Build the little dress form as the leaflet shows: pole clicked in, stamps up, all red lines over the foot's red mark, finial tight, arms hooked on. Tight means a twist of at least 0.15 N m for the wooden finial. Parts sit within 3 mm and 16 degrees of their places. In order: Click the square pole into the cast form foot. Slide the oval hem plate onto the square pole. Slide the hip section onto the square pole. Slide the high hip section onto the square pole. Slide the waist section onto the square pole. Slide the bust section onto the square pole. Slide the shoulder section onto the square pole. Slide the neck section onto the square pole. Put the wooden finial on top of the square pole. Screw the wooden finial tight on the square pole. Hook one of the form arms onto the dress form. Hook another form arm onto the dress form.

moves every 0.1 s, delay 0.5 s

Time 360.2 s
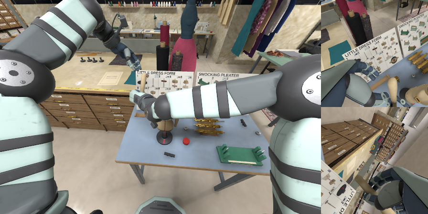C545 R480579347511540591402491516012t513526604i520551605m505551605r492536547e554521276 L477553358546580461487463408039t513486604i520435605m505435605r492466555e443523285 E505544

L505506495
hold
L502501498
hold
hold
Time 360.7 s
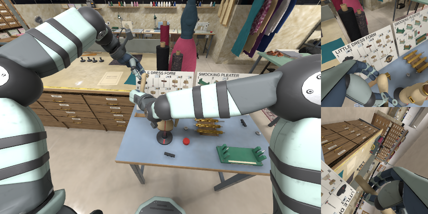C545 R480579347511540591402491516012t513526604i520551605m505551605r492536547e554520276 L482561355548578459484462409039t513486604i520435605m505435605r492466555e435525285 E505544

hold
hold
L501499498
L501498498
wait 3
Lt500496500i500504500m500504500
Lt500493500i500507500m500507500
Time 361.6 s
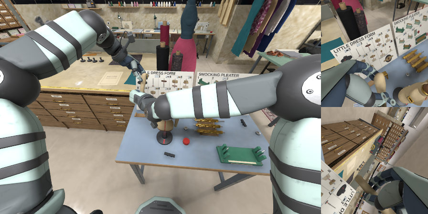C545 R480579347511540591402491516012t513526604i520551605m505551605r492536547e554521276 L483561355548577459484462409039t513486604i520435605m505435605r492466555e434525285 E505544

Lt500490500i500510500m500510500
Lt500489500i500511500m500511500
Lt500499500i500502500m500501500
Lt501493498i499504498m500503498r500500499
Lt501486496i498507498m500505497r500500497
Lt501483495i499509498m500508497
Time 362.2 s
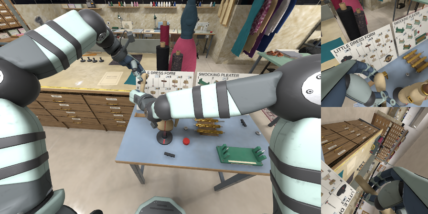C545 R480579347511540591402491516012t513526604i520551605m505551605r492536547e554521276 L483561355548577459484462409030t513482604i520440605m505440605r492466555e434525285 E505544

Lt501485495m500506498
Lt501484495i499511497m500507498r500500498
Lr500500498
Lr500500498
hold
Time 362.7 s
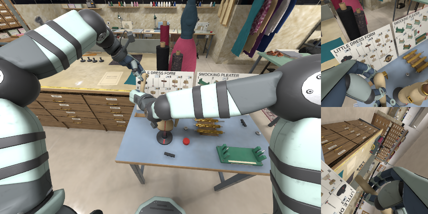C545 R480579347512540591402491517012t513527604i520551605m505551605r492536547e554521276 L483561355548577459484462409017t513475604i520445605m505447604r492466553e434525285 E505544

Rt501516495i498491497m500491496 Lr500500498
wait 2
Rt501508498i499496499m500495498 Lr500499499
Rt500500499i501500500m499500500
Rt500500499i500501500m499501500
Rt500499500 Lr500499499
Ri500501500m500501500
Rt500499500i500501500m500501500
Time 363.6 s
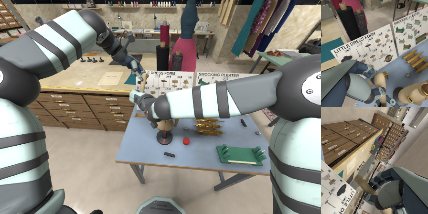C545 R480579347512540591402491517012t513526604i520550605m506551605r492536547e554520276 L483561355548578459485462409016t513475604i520446606m506447605r492466549e434525285 E505544

Rt500496500i500505500m500505500
Rt500492500i500509500m500509500r500499504 Lt504484495m499508497r500499499
Rt500491501i500510500m500509500
Rt500494501r500500505
Rt500498500m500503500r500499505
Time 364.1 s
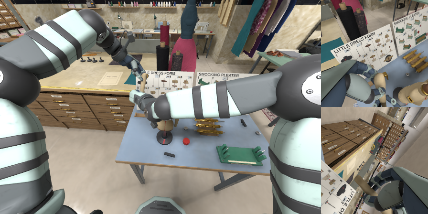C545 R480579347512540591402491517016t513524604i520552605m505553605r492536547e554521276 L483561355548578459484462409016t512475604i520446605m506447605r492465548e434525285 E505544

hold
Rr500499503
hold
hold
hold
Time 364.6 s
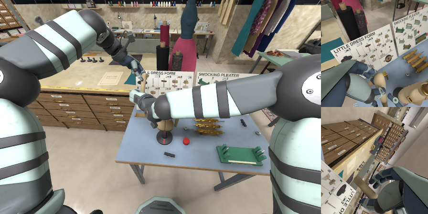C545 R480579347511540591402491516035t512515605i520563605m505563605r492535552e554521276 L483561355548577459484462409016t513475604i521446606m505447605r492464546e434525285 E505544

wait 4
R500496490
R500491480
R502485473499503501500
R505483472497506502500
R510484481494510504500
R515487491492513506500
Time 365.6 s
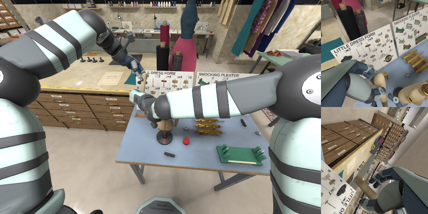C545 R480579347511540591402491516035t512516604i520564605m505563605r492534555e554521276 L483561355548577459484462409016t513475604i521446606m505447605r492464546e434525285 E505544

R517489498491515508500
R517489498491515509500
R518489496491514509500
R518488494492513510500
R518487493492513511500
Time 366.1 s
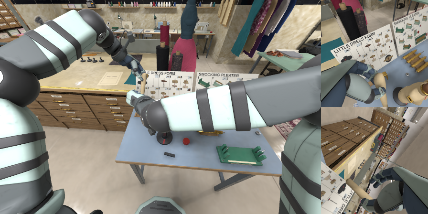C545 R483572336519546587405488527035t512516604i520564605m505564605r492534555e553513267 L483561355548578459484462409016t513475604i521446606m505447605r492464546e434525285 E505544

R519487492492513511500 L502500498
R519487492492512512500 L508503500504498500500
R520488492492512513500 L514508499508497500500
R519488491492511513500 L516518491512496500500
R520489490493511513500 L515526480515496499500
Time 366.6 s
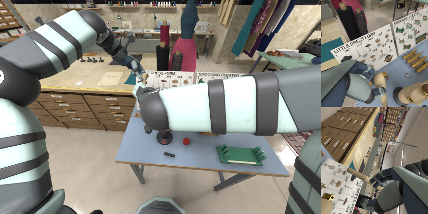C545 R491567334530561573416480550035t512516604i520564605m505564605r492534555e555511263 L483561355548577459484462409016t513475604i521446606m505447605r492464546e434525285 E505544

R520489490493511513500 L507530469516497498500
R520490490493511513500 L500531462515497497500
R521490490494511514500e522503497 L497529461514497497500
R523492491494511514500 L499526464513498497500
R525493492494511514500 L504521476510499498500
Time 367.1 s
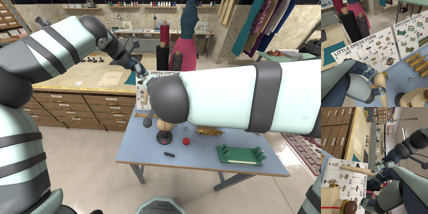C545 R501562330528578556435473571035t512516604i520564605m505564605r492534555e562509259 L487566354549581469488471405016t513475604i521446606m505447605r492464546e427527284 E505544

R525494493494511515500 L508516488506499499500
R526495493495510515500 L507509496
R526497493495510515500
R526498493495511515500
R526499494496511515500
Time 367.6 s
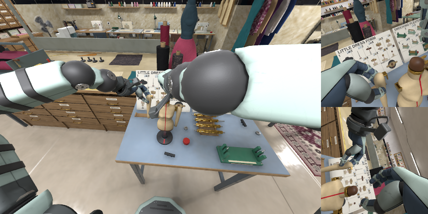C545 R513557326516590540460469586035t512516604i520564605m505564605r492534555e576510256 L489582337555584496493500400016t513475604i520446606m505448605r492464546e404537275 E505544

R527501495496511514500
R529502496497511514500
R530504498497511515500
R531506499497511515500e529519497
R532509500498512515500e528521497
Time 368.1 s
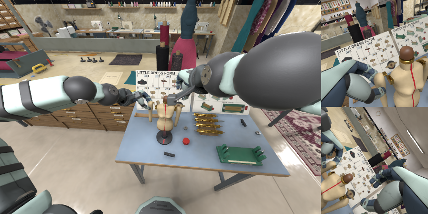C545 R523555322499595530484470594035t512516604i520564605m505564605r492534555e586512253 L490585335555583499494503400016t513475604i520446606m505448605r492464546e403538275 E505544

R532510501498512514500e526521495
R532511501499512514500e525522493
R533512502499513513500e524523493
R534514503499513513500
R533515504500513513500
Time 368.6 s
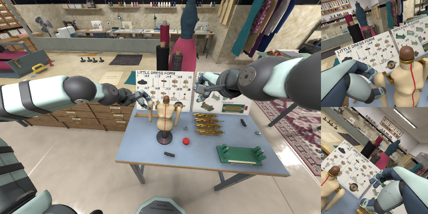C545 R538557322479594527510475596035t512516604i520564605m505564605r492534555e601520250 L490585335555583499494503400016t513475604i520446606m505448605r492464546e403538276 E505544

R533516504500514513500
R532517504501514512500
R531516505501514511500
R529516505501515511500
R524513504502515510500
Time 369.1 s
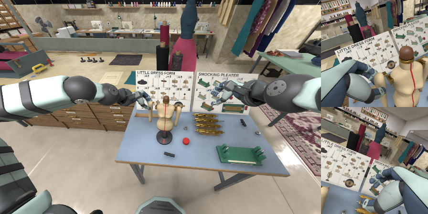C545 R556564324461586532540485590035t512516604i520564605m505564605r492534555e617535245 L490585335555583499494503400016t513475604i520446606m505448605r492464546e403538276 E505544

R518511502502514509500
R511507501502511507500
R505504499501508505500
R501501499501505502500
R500499499
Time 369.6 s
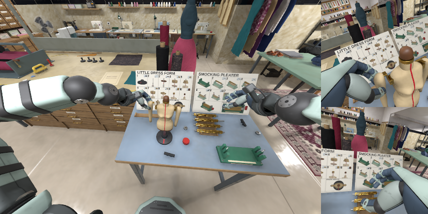C545 R571572327453577543562494578035t512516604i520564605m505564605r492534555e623544242 L490585335555583499494503400016t513475604i520446606m505448605r492464546e403538276 E505544

hold
hold
hold
hold
R498499499 L498499499
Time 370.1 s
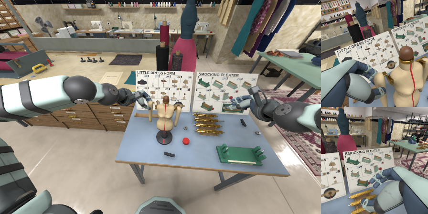C545 R577575328454571553575500566035t512516604i520564605m505564605r492534555e624546242 L490585335555583499494503400016t513475604i520446606m505448605r492464546e403538276 E505544

L498499500
R498499499
hold
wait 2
L504500500501499499500
L508501501502499499500
